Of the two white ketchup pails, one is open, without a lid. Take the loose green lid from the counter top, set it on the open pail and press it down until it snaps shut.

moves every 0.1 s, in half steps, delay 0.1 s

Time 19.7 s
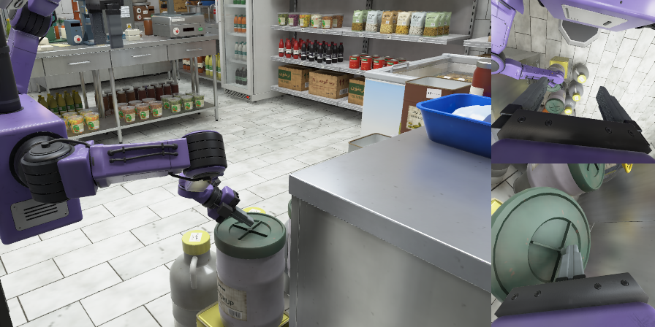C522 R503663535576564511564423509000e478579462 L419530519500600500438500579094e356514559

R500546500
R500558500
R500554500
R500542500
R500530500
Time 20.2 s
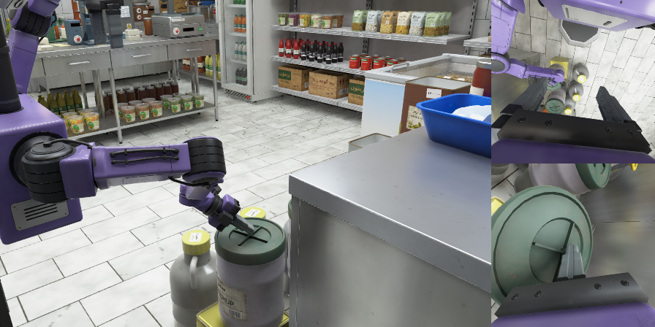C522 R503671535576564511563423508000e477584465 L419530519500600500438500579094e356514559

R500532500
R500530500
hold
hold
hold
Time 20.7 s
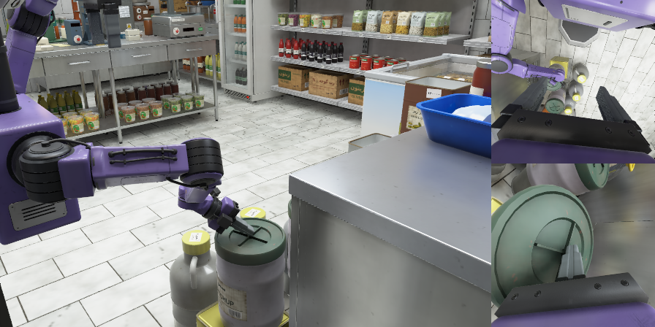C522 R503671535578562511561421508000e477585466 L418530518500600500438500579094e356514560

R500504498
R498476499500498506526
R485436498
R466396494499500504540
R438380491500500502540
R427376490500500502540
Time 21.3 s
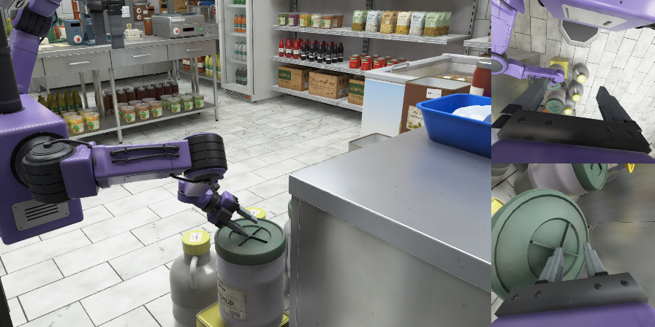C522 R501662535576564511563423509056e478576463 L419530519500600500438500579094e356514559

R429396489500500500528
R439418489
R459446494
hold
R491486498
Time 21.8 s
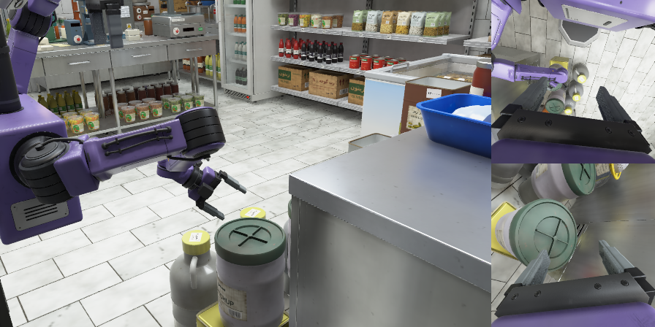C522 R489645533576564512563423509094e477565461 L419530519500600500438500579094e356514559

hold
hold
hold
hold
hold
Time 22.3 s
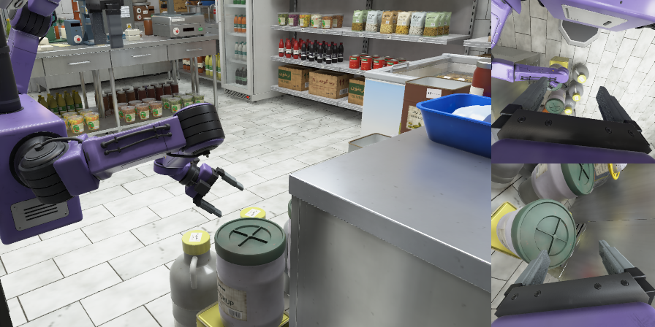C522 R488644533576564511563423509094e477565461 L419530519500600500438500579094e356514559

hold
hold
hold
hold
